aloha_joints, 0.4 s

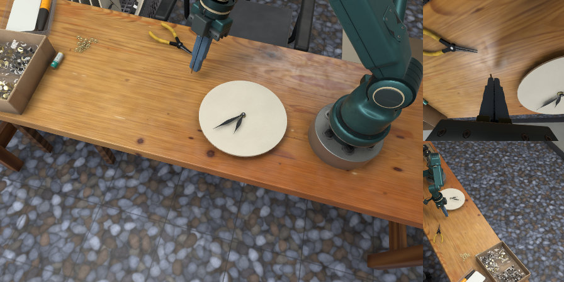R joints 17 42 78 21 53 -94, 364 -81 767, 21 23 -95, -90 43 -9, 0. Camera 229 371 1293, 8 -45 -89, -97 -25 4
[0.292, 0.737, 1.368, 0.361, 0.929, -1.636, 0.01]

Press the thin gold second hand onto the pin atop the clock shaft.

[0.500, 0.768, 1.422, 0.685, 1.035, -1.826, 0.00]
